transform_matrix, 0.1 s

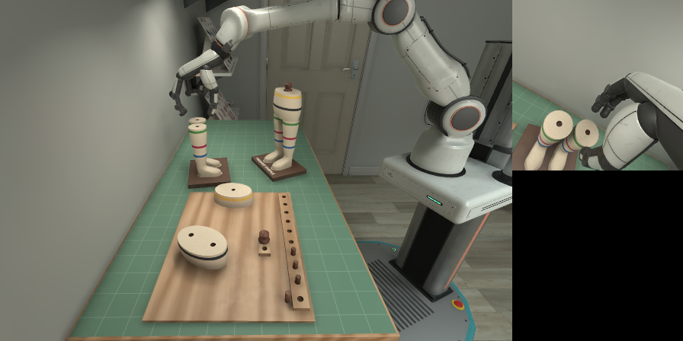R 755 -397 232, 5 0 -100, 90 -44 4, 72, tips 21 20 176, 34 113 178, 9 113 178, -14 57 91, -30 54 83. Base. Camera 910 464 492, -34 -79 -50, -92 39 1
matrix: 0.439 0.898 0.046 0.755 0.898 -0.439 0.002 -0.397 0.022 0.041 -0.999 0.232; gripper: 0.072; thumb: 0.021 0.020 0.176; index: 0.034 0.113 0.178; middle: 0.009 0.113 0.178; ring: -0.014 0.057 0.091; little: -0.030 0.054 0.083
base: 0.000 0.000 0.000

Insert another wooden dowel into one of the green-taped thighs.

matrix: 0.439 0.898 0.047 0.755 0.898 -0.439 0.002 -0.396 0.023 0.041 -0.999 0.232; gripper: 0.068; thumb: 0.021 0.023 0.176; index: 0.033 0.110 0.178; middle: 0.009 0.110 0.178; ring: -0.014 0.057 0.093; little: -0.030 0.056 0.085
